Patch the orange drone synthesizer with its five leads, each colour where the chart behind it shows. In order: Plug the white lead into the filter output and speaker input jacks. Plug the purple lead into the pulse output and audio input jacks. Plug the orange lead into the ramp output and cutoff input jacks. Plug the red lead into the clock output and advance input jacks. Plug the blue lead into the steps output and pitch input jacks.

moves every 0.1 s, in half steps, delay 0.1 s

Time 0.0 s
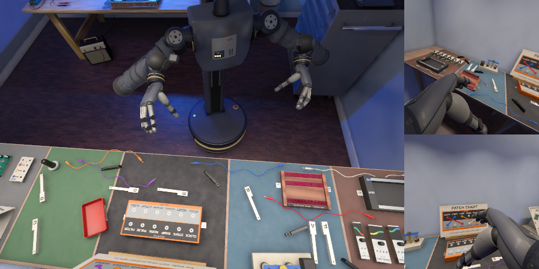C562 R459644343538565435447458427096t515488623i521606624m504606625r487607622l472604602e396677415 L578671384440567455442503582096t515512623i521394624m504394625r487393622l472396602e641692464

hold
Lm500502500
Li498500500m500519499r500511501l500502501
Li496500500m500544485r500542494l502524507
Li495500500m502555462r502563467l506554496
Lm502541456r503551448l507561468
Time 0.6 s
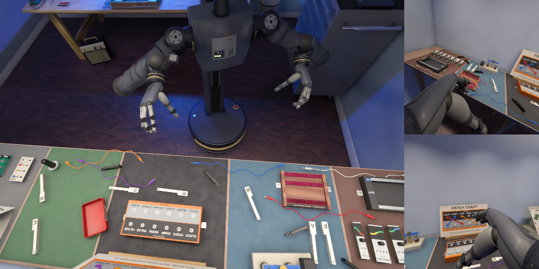C562 R459644343538565435447458427096t515488623i521606624m504606625r487607622l472604602e396677415 L578671384440567455442503582086t515512623i518395624m504428617r487423620l473411608e641692464

Li498500500m502517469r502523457l505538455
Ll501511465
Lm500501494l500500486
Lm500500496r500500498l500499494
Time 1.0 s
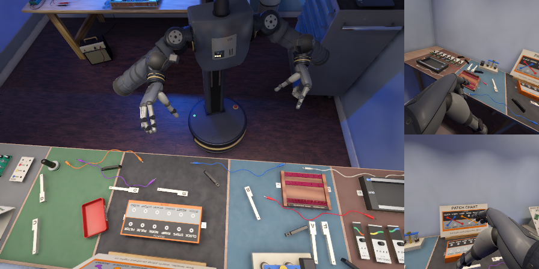C562 R459644343538565435447458427096t515488623i521606624m504606625r487607622l472604602e396677415 L578671384440567455442503582072t515512623i516395624m506456578r490460571l478462564e641692464

Rm500498500 Lr500500498
Ri498500500m500481499r500489501l500498501 Lr500500498
Ri496500500m500456485r500458494l502476507 Lr500500498
Ri495500500m502445462r502437467l506446496 Lr500500498
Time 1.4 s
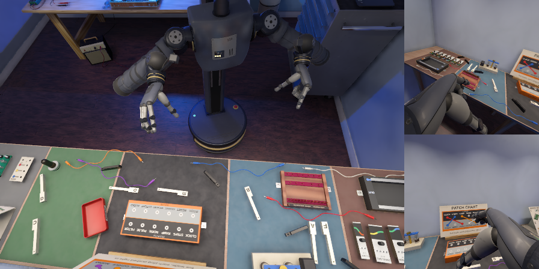C562 R459644343538565435447458427096t515488623i520606624m504594625r487599622l472602603e396677415 L578671384440567455442503582072t515512623i515395624m506456575r490461568l478461560e641692464

Rm502459456r503450447l507439468
Ri498500500m502483469r502477457l505462455 Lr500499499
Rl501489465
Rm500499494l500500486
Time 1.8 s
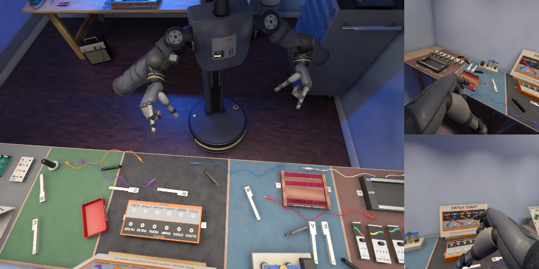C562 R459644343538565435447458427071t515488623i516605624m506544580r490540572l479538570e396677415 L578671384440567455442503582072t515512623i515395624m506456575r490460567l478461560e641692464

Rm500500496r500500498l500501494
R500496500m500500497r500500498 L500496500
R500488500r500500498e500488500 L500488500e500488500
R500476500r500500498e498476501 L500476500e500476503
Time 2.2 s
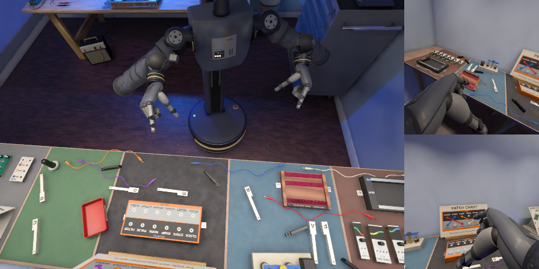C562 R459644343538565435447458427072t515488623i515605624m506544575r490539569l478539560e396677414 L578670384440567455442503582072t515512623i515395624m506456575r490460567l478461560e641692464

R501466502e498464501 L500466500e500464503
R500456503r500500498e500458500 L500456503e500458500
R498448501r500501499e502452496 L501448502e501452494
R500448500r500501499e503454495 L500448500e499454493
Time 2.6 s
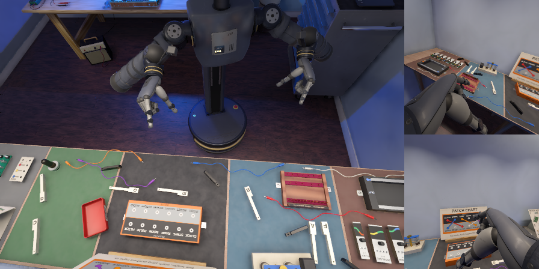C562 R459635343538565434447458427072t515488623i515605624m506544575r490539567l478539560e396669414 L578662384440567455442503582072t515512623i515395624m506456575r490460567l478461560e641685464

R502452499e503456495 L499454498e499456496
R502456499e502458499 L500456500e500456500
R500458500e498458501 L500458500e501456502
R500458503e498458501 L500458503e500458500
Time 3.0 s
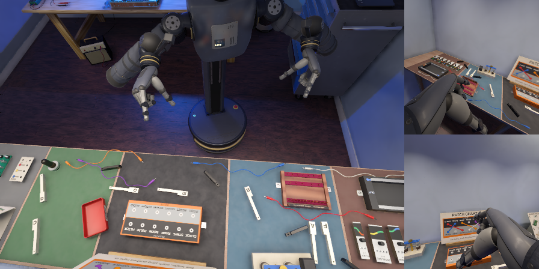C562 R459625343538565435447458427072t515488623i515605624m506544575r490540566l478539560e397660413 L578652384440567455442503582072t515512623i515395624m506456575r490460567l478461560e641675463

R501460502e498460501 L498460501e500460500
R500460500e500460500 L500460500e500460500
R500462500e500462500 L500462500e500462500
R500464500e498464501 L500464500e500464503
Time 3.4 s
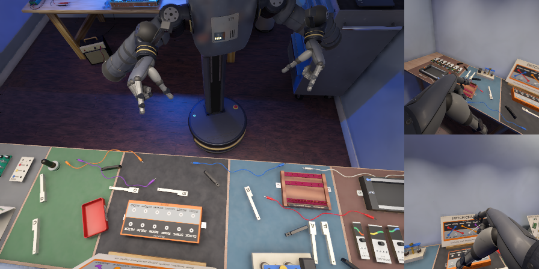C562 R459616343538565435447458427072t515488623i515605624m506544575r490540566l478539560e397651414 L578643384440567455442503582072t515512623i515395624m506456575r490460567l478461560e641666463

R500460500e500460500 L500460500e500460500
R500458500e500460500 L500458500e500458500
R500458500e500458500 L500458500e500458500
R500458500e500458500 L500458500e500458500
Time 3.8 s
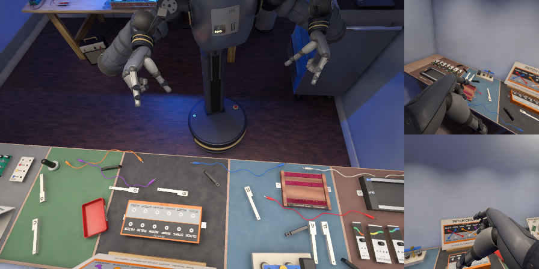C562 R459607343538565435447458427072t515488623i515605624m506544575r490540566l478539560e397642414 L578634384440567455442503582072t515512623i515395624m506456575r490460567l478461560e641658463

R500458500e500458500 L500458500e500460500
R500462500e498460501 L501462502e500460503
R500468500e497464505 L501468502e501464507
R501478502e493472508 L500478500e500472510
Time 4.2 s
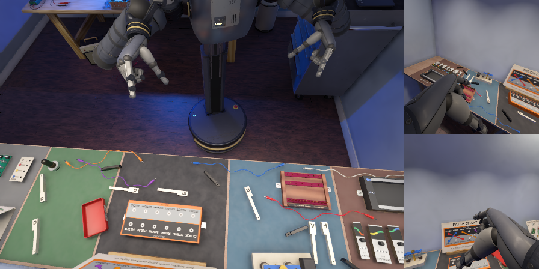C562 R459599343538565435447458427072t515488623i515605624m506544575r490540566l478539560e397633414 L578626384440567456442503582072t515512623i515395624m506456575r490460567l478461560e641649463

hold
R498498501
hold
hold
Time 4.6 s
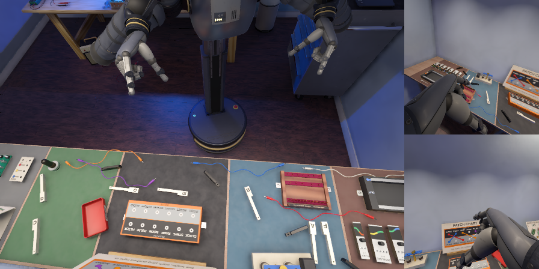C562 R459597343538565435447458427072t515488623i515605624m506544575r490540566l478539560e396629415 L578624384440567456442503582072t515512623i515395624m506456575r490460567l478461560e641645465

L500498500
R501500502t500503501i500497501 Lt500497501i500503501
R507512502499494506500t500511501i500489501 L500506500498506494500t500489501i500511501
R515526503500486513500t500511501i500489501 L499514496497514490500t500489501i500511501
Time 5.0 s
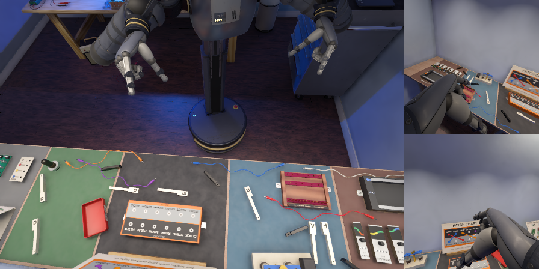C562 R459597343538565435447457427069t515489624i515604624m506544575r490540566l478539560e396629415 L578624384440567456443503582070t515511624i515396624m506456575r490460567l478461560e641645465

R522536505501480520500t500512500i500487497 L499520493495520484500t500488500i500513497
R526544507502476524500t500509496i500487488 L499524493494526479500t500491496i500513488
R526544507503472526500t500511490i500486483 L499526493494528477500t500489490i500514483
R525542508503470526500t501512483i501489486 L499524493494528477500t501488483i501511486
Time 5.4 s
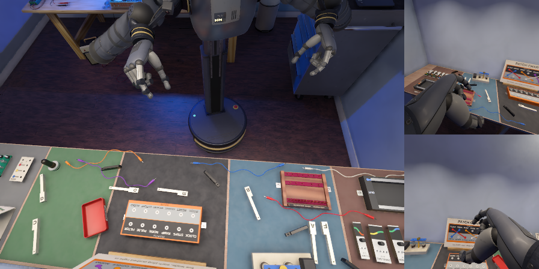C562 R464606345537572441466451419043t515505623i516583618m506544575r490540566l478539560e393630419 L578629383443573463458513590043t515495623i516417618m506456575r490460567l478461560e642646468

R523540507502472524500t500510486i501490494 L498522494492528478500t500490486i501510494
R523540507500472523500t500511492i501491499 L498522494492528478500t500489492i501509499
R522538508500470523500t501510497i501495500 L498522494492528478500t501490497i501505500
R521536506499470524500t501504499i501497499l501500499 L499520496492528478500t501496499i501503499r500500499l501500499
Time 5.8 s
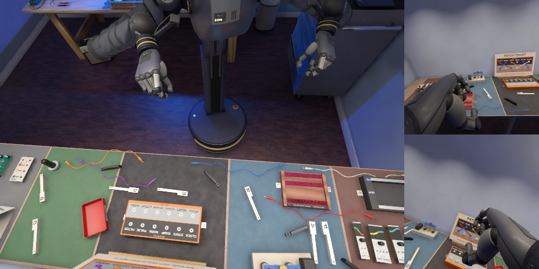C562 R469615346535579450494449414023t516519607i517570608m506544575r490540566l478539560e391630423 L578634382449581470481523595023t516481607i517430608m506456575r490460567l478461560e643645471

R521536506499470524500t500505498i501492497m500500498r500500498l501500498 L497520497491526476500t500495498i501508497m500500498r500500498l501500498
R519534508500470523500t500500499i500498500m500500499r500500499l501500500 L499520496490526478500t500500499i500502500m500500499r500500499l501500500
R520536509500470523500t500502500 L497520497490528478500t500498500
R520536509498470523500t500504499i500497499l500500499 L497520497491526476500t500496499i500503499l500500499
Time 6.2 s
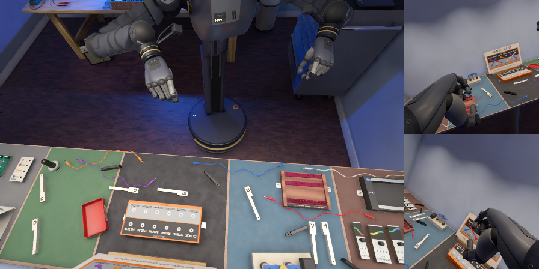C562 R473623348530585457522450416015t517524606i518566607m506544573r490540565l479539559e389629425 L578639381458587474505531595016t517476606i518434607m506456573r490460565l479461559e643644472

R520536509498470523500t501501501i500501501m500500501r500500501l500500501 L497520497491526476500t501499501i500499501m500500501r500500501l500500501
R520534509498468523500i500502501l500500501 L497522497490526478500i500498501l500500501
R520534509496468521500t500499501l500500501 L497520497488526476500t500501501l500500501
R520536509495470519500 L499520498490526475500
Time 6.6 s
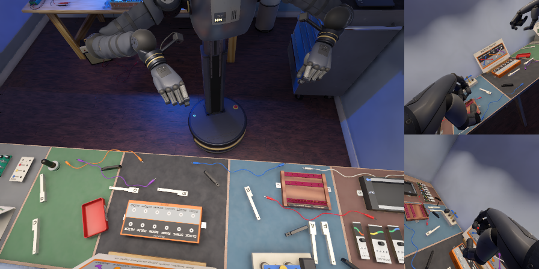C562 R478631350525589462549455426015t517526606i517567608m506544574r490540566l479539560e389629425 L578644380468591474529535589015t517474606i517433608m506456574r490460566l479461560e644644472

R520538512495470519500 L499522498490524475500
R520536512494468521500 L497522500490524475500
R520538512494468521500 L497522500490524475500
R521538514492470522500 L497524500490524475500
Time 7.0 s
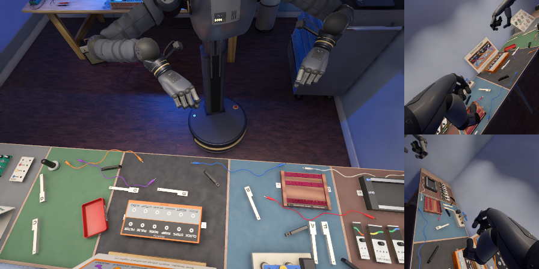C562 R482639353520591463571461442015t517526607i517568608m506544574r490540566l479539560e390631424 L578648380481594472552534579015t517474607i517432608m506456574r490460566l479461560e643644471

R521540514492470522500 L497526500489524473500
R523540515491468520500 L497526500489524473500
R523542515491470520500 L497526500489522473500
R524544517489470522500 L497528500489522473500
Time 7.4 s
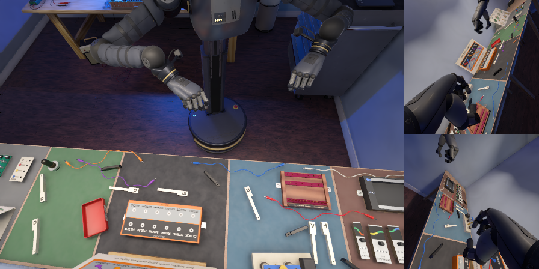C562 R486648356514591461588471462015t517526607i517568608m506544574r490540566l479539560e392633422 L578654379495594466571527565015t517474607i517432608m506456574r490460566l479461560e643644469

R524546517489470522500 L497528500489522473500
R524548520488472520500 L498530501490520475500
R522546518490476519500 L498530501491518476500
R519540518491478515500 L500528503494516479500
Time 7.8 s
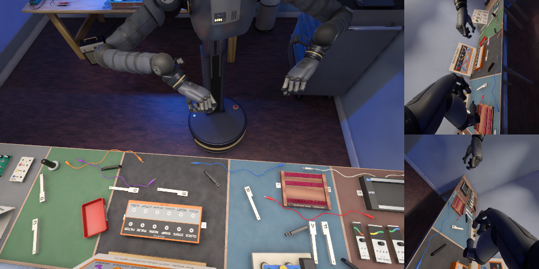C562 R491659359508589456597483484015t517526607i517568608m506544574r490540566l479539560e395637419 L578661379507591459584517551015t517474607i517432608m506456574r490460566l479461560e642645469

R516530513493484511500 L500520503496512485500
R510520510496490508500 L498512501497508490500
R507512505498494504500 L498508501498504494500
R503506503
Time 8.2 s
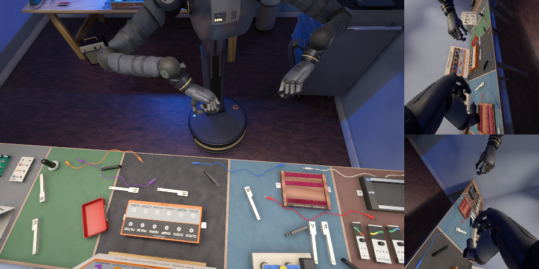C562 R494664362506588453599491495015t517526607i517568608m506544574r490540566l479539560e398639417 L578664379513588455590509544015t517474607i517432608m506456574r490460566l479461560e642645468

R501504502498500501500 L500502500499500498500
hold
hold
hold
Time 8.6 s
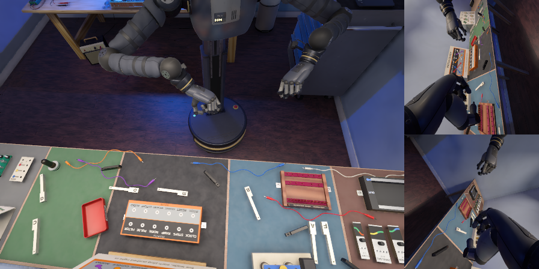C562 R495665362506588452600491496015t517526607i517568608m506544574r490540566l479539560e398640417 L578665379514588454590509543015t517474607i517432608m506456574r490460566l479461560e642646468

hold
Re511528504
Re522552508
R501500502e529562510
Re533564509
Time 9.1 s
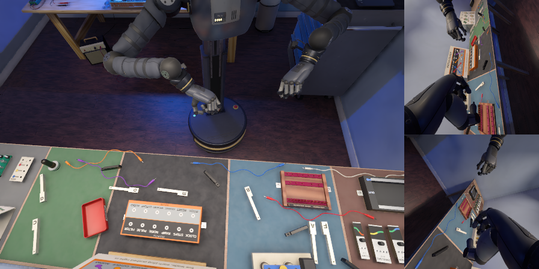C562 R495665362506588453600491496015t517526607i517568608m506544574r490540566l479539560e400645418 L578665379514588454590509543015t517474607i517432608m506456574r490460566l479461560e642645468

Re539566510
Re547568511
Re554566513
Re560564513
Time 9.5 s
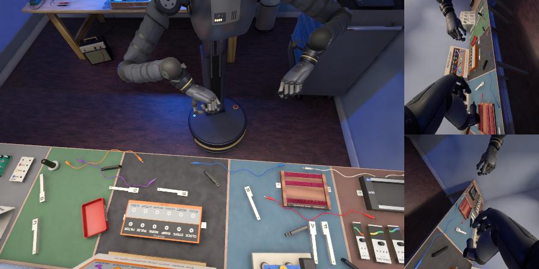C562 R495665362506588452599491496015t517526607i517568608m506544574r490540566l479539560e408659420 L578665379514588454590509543015t517474607i517432608m506456574r490460566l479461560e642646468

Re566562511
R500500500e553546508
R500500500e528520503
hold
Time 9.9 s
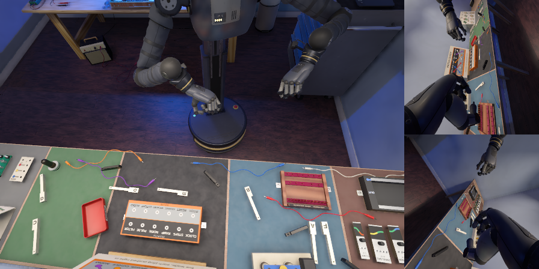C562 R495665362506588452599491496015t517526607i517568608m506544574r490540566l479539560e421672423 L578665379514588454590509543015t517474607i517432608m506456574r490460566l479461560e642646468

hold
hold
B505500497
B517500491
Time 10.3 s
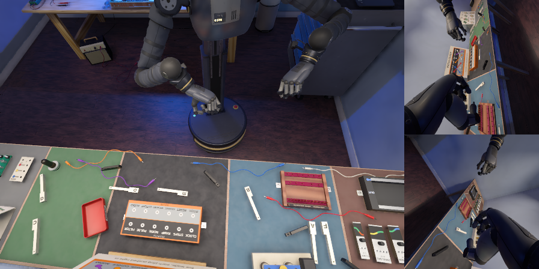C562 R494665362506588452600491496015t517526607i517568608m506544574r490540566l479539560e422673423 L578665379514588454590509543015t517474607i517432608m506456574r490460566l479461560e642646468

B532499482
B545499474
R499508486503500500500 B554499470
B558498468
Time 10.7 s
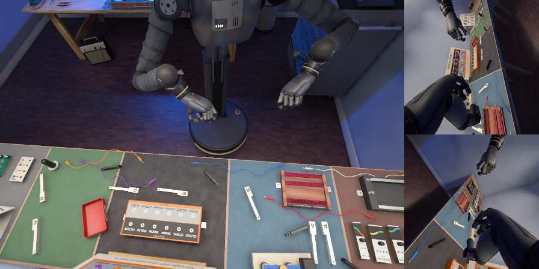C562 R490665349503588452599491490015t517526607i517568608m506544574r490540566l479539560e420672416 L574665361511588453592509538015t517474607i517432608m506456574r490460566l479461560e643646450

B558498467
B553499471
B544499477
B531499482
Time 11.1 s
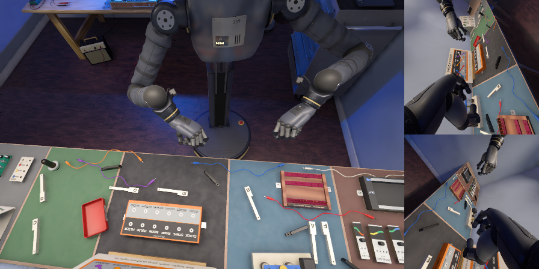C562 R480665327499588453598491481015t517526607i517568608m506544574r490540566l479539560e417672400 L565665331507588453595509530015t517474607i517432608m506456574r490460566l479461560e642646414

B516500490
hold
hold
hold
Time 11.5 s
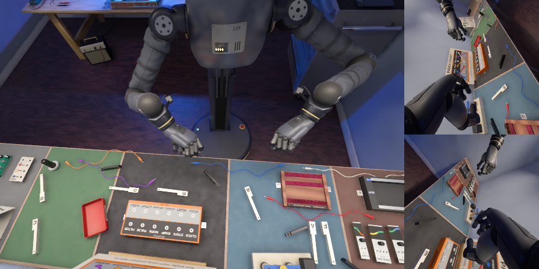C562 R477665321497588453597491478015t517526607i517568608m506544574r490540566l479539560e416672395 L562665324505588453596509527015t517474607i517432608m506456574r490460566l479461560e641646400

R502500499
hold
hold
hold
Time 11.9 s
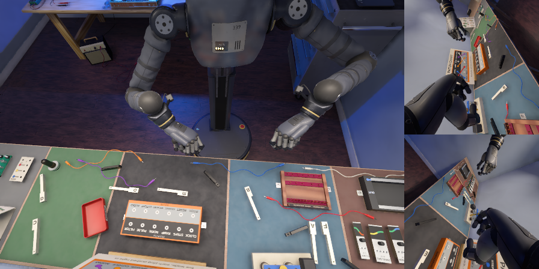C562 R477665322497588453597491478015t517526607i517568608m506544574r490540566l479539560e416672395 L562665324505588452596509527015t517474607i517432608m506456574r490460566l479461560e641646401

hold
L519516505503492503500i500501500
L538536503508484507500t501495498i501505498m500500499r500500499l500500499
L554550503513476510500t501498500i500503500m500501500
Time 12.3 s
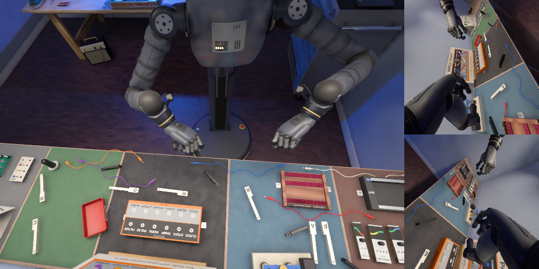C562 R477665322497588452597491478015t517526607i517568608m506544574r490540566l479539560e416672395 L564667325506589454595510531015t517474606i517432608m506456574r490460566l479461560e641645402

L562554504514472511500t501494498i501505498m500500499r500500498
L561554505514470514500t500500501i500500501m500500501r500500501l501500500
L556550506514470514500r500500501
L553548506514468511500i499498501
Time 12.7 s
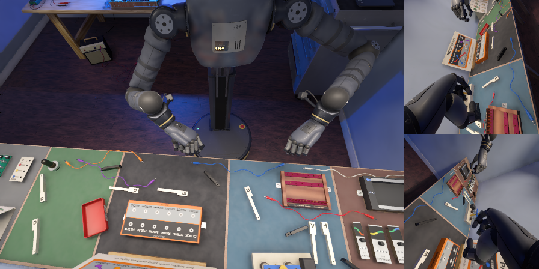C562 R477665322497588452597491478015t517526607i517568608m506544574r490540566l479539560e416672395 L577679326505594465585514551008t518469606i518436607m506457574r490460566l479461559e646643413

L551548502514468511500
L551546502516470513500t500501500
L551544502516470513500
L549544504514468511500
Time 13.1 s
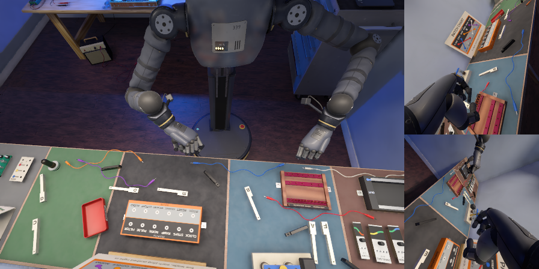C562 R477665322497588453597491478015t517526607i517568608m506544574r490540566l479539560e416672395 L588689327503597477569514570011t517471606i517435608m506456575r490460566l479461559e649641419

L549546504514468511500
L551546502516470513500
L552546504516470513500
L552548504514468511500
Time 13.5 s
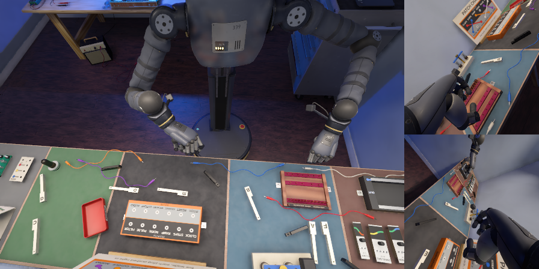C562 R477665322497588452597491478015t517526607i517568608m506544574r490540566l479539560e416672395 L599699328497599489550511586011t517471606i517435608m506456575r490460566l479461559e649640423

L554550503513468513500
L555558504514470514500
L553566506516470513500
L542568504513474510500
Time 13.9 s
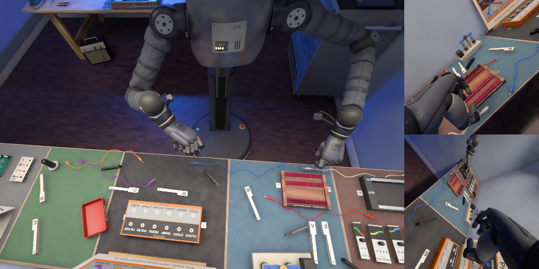C562 R477665322497588452597491478015t517526607i517568608m506544574r490540566l479539560e416672395 L610711330489599498528505596011t517471606i517435608m506456575r490460566l479461559e649642425

L532564502508482507500
L520550502505490503500
L508532501
L503516500
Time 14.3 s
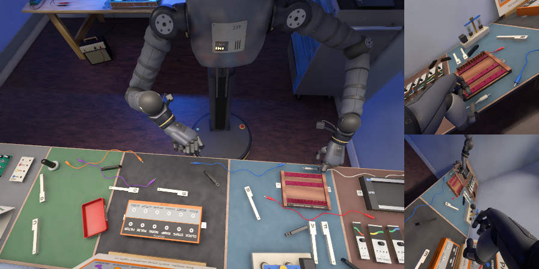C562 R477665322497588453597491478015t517526607i517568608m506544574r490540566l479539560e416672395 L616723330484599503516500599011t517471606i517435608m506456575r490460566l479461559e647647425

L500508500
hold
L500502500
hold
